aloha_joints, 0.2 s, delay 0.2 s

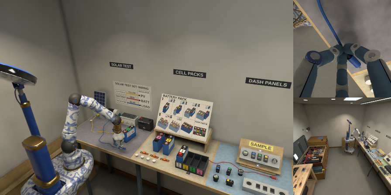R joints -4 19 -52 123 20 47 -1, 329 -237 47, 0 0 -100, 51 -86 -1, 0, tips 0 -6 148, 9 5 148, -6 3 148. Torso joints 502. Base. Camera -690 -1102 1114, 78 45 -44, 48 -88 -6
[-0.078, 0.324, -0.909, 2.152, 0.347, 0.823, -0.018, 0.00, 0.000, -0.006, 0.148, 0.009, 0.005, 0.148, -0.006, 0.003, 0.148, 0.502, 0.000, 0.000, 0.000]

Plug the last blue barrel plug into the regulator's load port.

[-0.114, 0.237, -0.926, 2.103, 0.236, 0.914, -0.056, 0.00, 0.000, 0.006, 0.141, -0.007, -0.004, 0.139, 0.008, -0.004, 0.139, 0.502, 0.000, 0.000, 0.000]
